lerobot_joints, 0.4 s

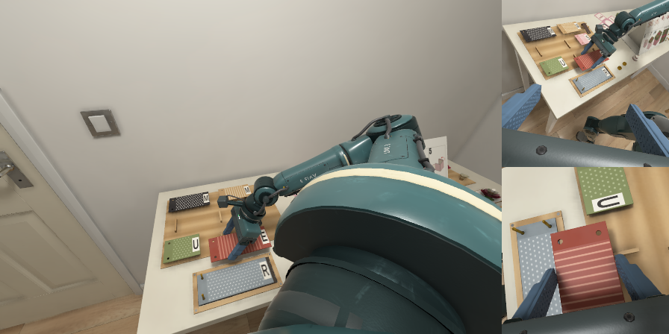R joints 40 89 -75 124 -100 33 -21, 339 -299 56, 29 40 -87, 80 -60 -1, 75. L joints 48 35 -25 130 -85 87 0, 345 49 337, 3 -79 -61, -98 -15 14, 110. Torso joints 449. Base. Camera 83 -70 570, 50 -65 -57, -79 -61 0
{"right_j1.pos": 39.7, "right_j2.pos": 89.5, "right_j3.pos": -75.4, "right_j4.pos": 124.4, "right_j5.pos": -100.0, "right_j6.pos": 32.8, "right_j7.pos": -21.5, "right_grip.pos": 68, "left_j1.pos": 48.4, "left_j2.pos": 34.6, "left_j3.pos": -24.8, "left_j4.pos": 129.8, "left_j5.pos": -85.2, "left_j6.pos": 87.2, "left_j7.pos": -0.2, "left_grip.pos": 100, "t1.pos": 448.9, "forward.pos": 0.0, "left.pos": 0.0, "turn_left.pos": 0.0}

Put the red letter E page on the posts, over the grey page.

{"right_j1.pos": 35.3, "right_j2.pos": 87.5, "right_j3.pos": -78.1, "right_j4.pos": 135.5, "right_j5.pos": -127.4, "right_j6.pos": 33.3, "right_j7.pos": 4.6, "right_grip.pos": 61, "left_j1.pos": 48.4, "left_j2.pos": 34.6, "left_j3.pos": -24.8, "left_j4.pos": 129.8, "left_j5.pos": -85.2, "left_j6.pos": 87.2, "left_j7.pos": -0.2, "left_grip.pos": 100, "t1.pos": 449.0, "forward.pos": -0.1, "left.pos": 0.1, "turn_left.pos": 0.0}
